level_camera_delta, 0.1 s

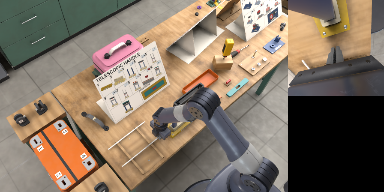R 79 1349 619, 0 100 0, 65 0 -76, 5. Base. Camera 2189, 0 84 55, 100 0 0

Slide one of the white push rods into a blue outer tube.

R500497500500500500496 B500500500
